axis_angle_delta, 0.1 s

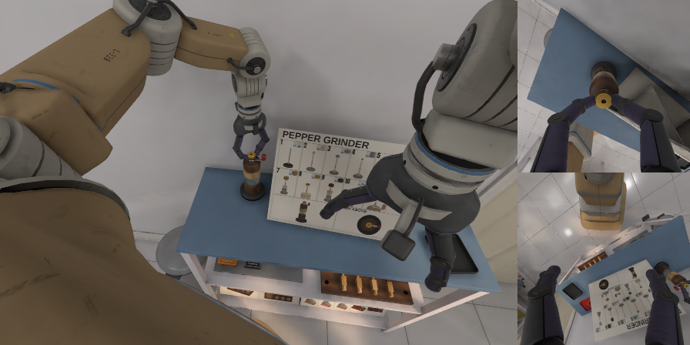R 283 30 406, 0 0 -100, 0 100 0, 126, tips 0 -74 146, 0 74 147. L 455 416 189, 0 -1 -100, 93 -36 0, 19, tips 0 18 146, 0 -17 146. Base. Head 41 49. Camera 76 54 712, 49 43 -76, 66 -75 0

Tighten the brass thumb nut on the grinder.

right position: 0.0 0.0 0.0
left position: 0.0 0.1 0.1; rotation: -0.03 0.03 1.00 1.8; gripper: 0.4; thumb: 0.0 -0.8 -0.2; index: 0.0 1.1 -0.3
base: 0.0 0.0 0.0
